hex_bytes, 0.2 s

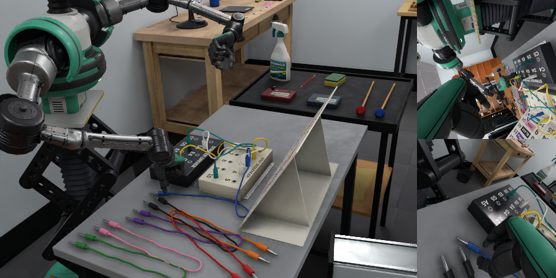R -174 708 1088, -6 100 1, 14 0 99, 8, tips 15 31 124, 16 63 126, 6 44 74, -10 40 66, -21 39 60. L 25 476 1452, 24 43 -87, 96 1 27, 8, tips 15 -30 124, 15 -63 125, 6 -43 74, -10 -40 66, -22 -39 59. Base. Camera 1550, -3 46 89, 100 7 0

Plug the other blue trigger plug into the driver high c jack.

84B84D8C67FF7EE7E1EB9800800800800800800800800800800800800800800800800800800800800800E94800800800800800800800800800800800800800800800800800800
